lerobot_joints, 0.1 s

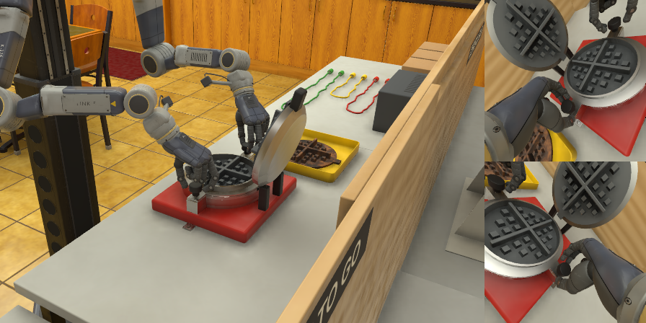R joints 57 30 -89 89 22 -54 14, 496 -123 904, 0 0 -100, 93 36 0, 36, tips 15 21 124, 24 72 125, 7 73 125, -10 40 65, -22 40 57. L joints 29 12 -35 87 24 -63 -29, 498 131 904, 0 -1 -100, -84 54 0, 35, tips 15 -22 124, 24 -72 125, 7 -72 125, -10 -40 62, -21 -40 58. Torso joints 734. Base. Camera 1051 -923 1484, -42 78 -47, 87 49 3
{"right_j1.pos": 56.7, "right_j2.pos": 30.1, "right_j3.pos": -89.2, "right_j4.pos": 89.4, "right_j5.pos": 21.7, "right_j6.pos": -53.6, "right_j7.pos": 13.7, "right_grip.pos": 38, "right_thumb_x.pos": 15.0, "right_thumb_y.pos": 21.0, "right_thumb_z.pos": 124.1, "right_index_x.pos": 24.1, "right_index_y.pos": 71.9, "right_index_z.pos": 124.8, "right_middle_x.pos": 6.8, "right_middle_y.pos": 72.8, "right_middle_z.pos": 125.3, "right_ring_x.pos": -10.1, "right_ring_y.pos": 40.4, "right_ring_z.pos": 64.8, "right_little_x.pos": -22.1, "right_little_y.pos": 39.6, "right_little_z.pos": 57.0, "left_j1.pos": 28.8, "left_j2.pos": 11.9, "left_j3.pos": -35.1, "left_j4.pos": 86.6, "left_j5.pos": 24.5, "left_j6.pos": -63.2, "left_j7.pos": -29.0, "left_grip.pos": 37, "left_thumb_x.pos": 15.1, "left_thumb_y.pos": -22.1, "left_thumb_z.pos": 123.8, "left_index_x.pos": 23.5, "left_index_y.pos": -72.2, "left_index_z.pos": 125.4, "left_middle_x.pos": 6.8, "left_middle_y.pos": -72.0, "left_middle_z.pos": 125.0, "left_ring_x.pos": -9.5, "left_ring_y.pos": -40.1, "left_ring_z.pos": 61.7, "left_little_x.pos": -21.4, "left_little_y.pos": -39.7, "left_little_z.pos": 57.5, "t1.pos": 734.3, "forward.pos": 0.0, "left.pos": 0.0, "turn_left.pos": 0.0}

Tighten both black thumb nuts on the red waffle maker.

{"right_j1.pos": 55.4, "right_j2.pos": 42.1, "right_j3.pos": -93.4, "right_j4.pos": 83.5, "right_j5.pos": 51.0, "right_j6.pos": -46.8, "right_j7.pos": -13.9, "right_grip.pos": 38, "right_thumb_x.pos": 15.4, "right_thumb_y.pos": 20.6, "right_thumb_z.pos": 124.1, "right_index_x.pos": 24.0, "right_index_y.pos": 72.6, "right_index_z.pos": 124.8, "right_middle_x.pos": 6.8, "right_middle_y.pos": 72.9, "right_middle_z.pos": 125.3, "right_ring_x.pos": -10.1, "right_ring_y.pos": 40.4, "right_ring_z.pos": 65.8, "right_little_x.pos": -21.0, "right_little_y.pos": 39.6, "right_little_z.pos": 58.5, "left_j1.pos": 16.3, "left_j2.pos": 7.6, "left_j3.pos": -27.3, "left_j4.pos": 90.3, "left_j5.pos": 3.3, "left_j6.pos": -59.9, "left_j7.pos": -0.1, "left_grip.pos": 37, "left_thumb_x.pos": 15.4, "left_thumb_y.pos": -22.2, "left_thumb_z.pos": 123.9, "left_index_x.pos": 23.5, "left_index_y.pos": -72.4, "left_index_z.pos": 125.3, "left_middle_x.pos": 6.8, "left_middle_y.pos": -72.0, "left_middle_z.pos": 125.0, "left_ring_x.pos": -9.6, "left_ring_y.pos": -38.8, "left_ring_z.pos": 63.9, "left_little_x.pos": -21.4, "left_little_y.pos": -39.7, "left_little_z.pos": 59.5, "t1.pos": 733.9, "forward.pos": -0.1, "left.pos": -0.1, "turn_left.pos": 0.0}
